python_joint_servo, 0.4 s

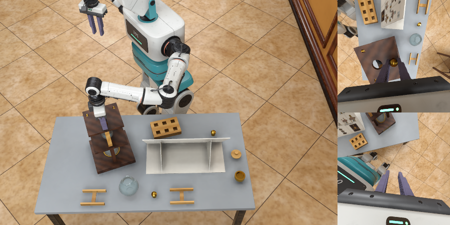R joints 145 39 -98 112 -41 99 40, 290 -141 506, 0 0 -100, 56 -83 0, 32. L joints 99 46 -83 83 -85 105 -164, 518 287 356, 0 1 -100, 38 92 1, 27. Torso joints 394. Base. Camera 806 1252 1655, -34 -51 -79, -81 58 -2
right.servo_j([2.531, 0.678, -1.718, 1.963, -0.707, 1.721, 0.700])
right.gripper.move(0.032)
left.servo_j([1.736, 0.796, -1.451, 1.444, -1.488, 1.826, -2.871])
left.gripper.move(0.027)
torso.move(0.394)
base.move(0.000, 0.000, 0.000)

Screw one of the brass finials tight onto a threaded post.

left.servo_j([1.734, 0.796, -1.452, 1.445, -1.489, 1.824, -2.783])
left.gripper.move(0.039)
